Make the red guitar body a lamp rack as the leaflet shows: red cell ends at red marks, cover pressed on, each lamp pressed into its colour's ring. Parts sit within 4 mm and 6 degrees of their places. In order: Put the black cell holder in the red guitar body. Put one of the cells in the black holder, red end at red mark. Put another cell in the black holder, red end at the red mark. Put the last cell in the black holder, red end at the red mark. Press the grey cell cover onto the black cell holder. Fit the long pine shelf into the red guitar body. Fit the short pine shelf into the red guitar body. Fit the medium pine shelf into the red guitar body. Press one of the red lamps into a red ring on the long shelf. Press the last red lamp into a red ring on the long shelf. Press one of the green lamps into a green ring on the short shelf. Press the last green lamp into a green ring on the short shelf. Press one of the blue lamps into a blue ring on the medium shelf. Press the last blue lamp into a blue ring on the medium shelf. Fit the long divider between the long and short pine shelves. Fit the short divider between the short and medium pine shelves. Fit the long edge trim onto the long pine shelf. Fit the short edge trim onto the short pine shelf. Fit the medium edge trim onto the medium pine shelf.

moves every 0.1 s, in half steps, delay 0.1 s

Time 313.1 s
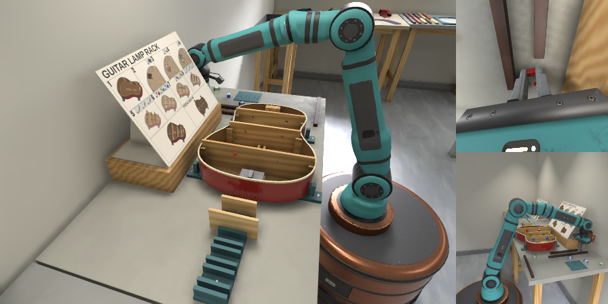C537 R473633517500600500492500400015

R521376492
R551370482
R586374473
R618384465
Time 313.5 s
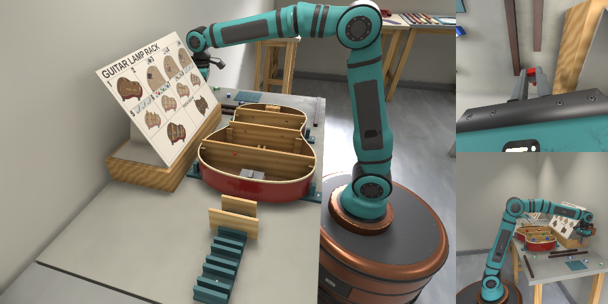C537 R475615516500600500492500400015

R633394460
R637402449500496500500
R633412434500490500500
R617428405500474498500
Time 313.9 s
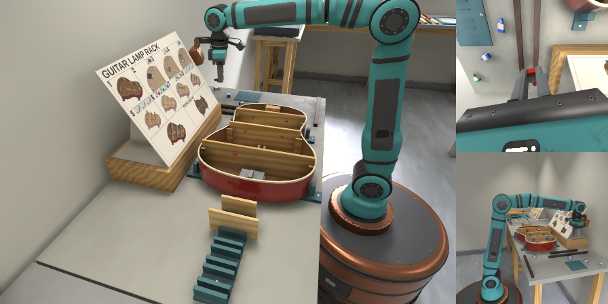C537 R496597510499600500493500400015

R599448376500460498500
R576472352500446498500
R563488338498440498500
R553496331498436500500
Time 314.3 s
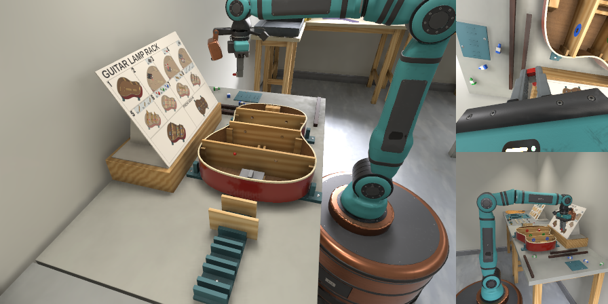C537 R513587492500600501512501401015

R550498331498434500500
R549498329498432499500
R548500329498432499500
R548500328498432499500
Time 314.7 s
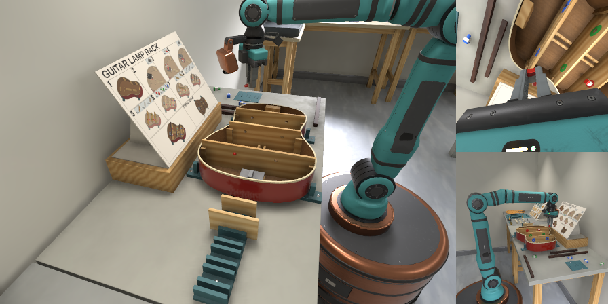C537 R522586464500600501548501412015

R548500330497434501500
R548500329497434500500
R548500332497434500500
R545514340497438500500
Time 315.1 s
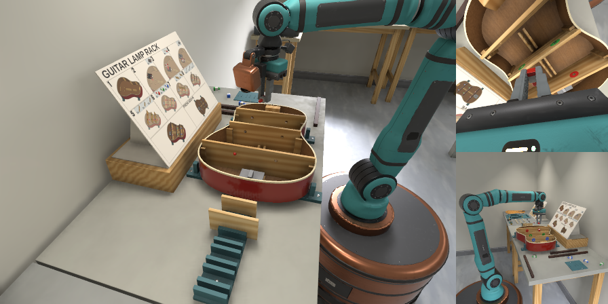C537 R530586436499600501577501437015

R541532357496444498500
R530566395497460499500
R518596437497474499500
R509616471
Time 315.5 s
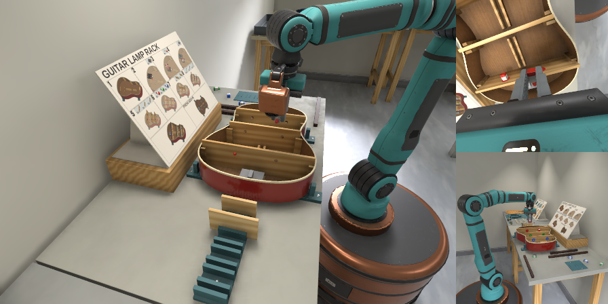C537 R537591412500600501594501465015

R503618491
R501600497
R502576499
R502542499
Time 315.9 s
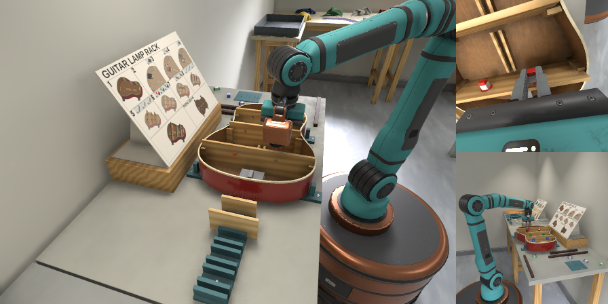C537 R538610408500600500595500470015

R502518499
hold
hold
hold
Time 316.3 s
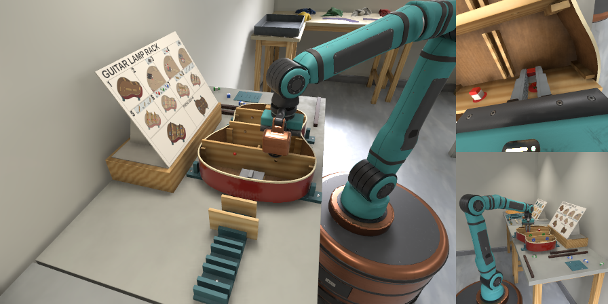C537 R538616408500600500595500470015

hold
hold
R501498502
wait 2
R502498499
R500498494502500499500
R499500490
R498500486
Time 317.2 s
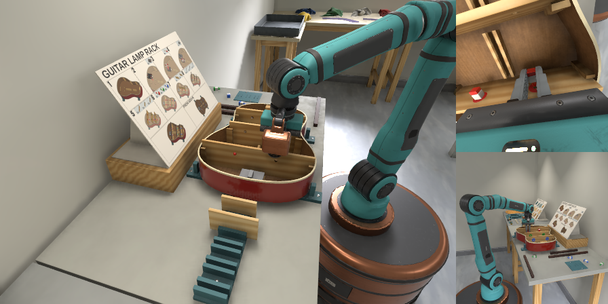C537 R537616408500600500595500470015

R498498486
R498496488
R498498488
R498498488
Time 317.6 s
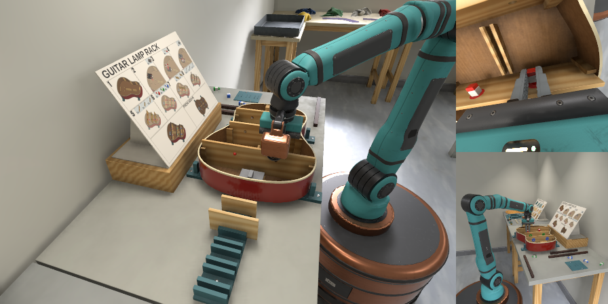C537 R537616405500600501595500470015

R498498486
R496498487
R498498488
R502498499500500500500
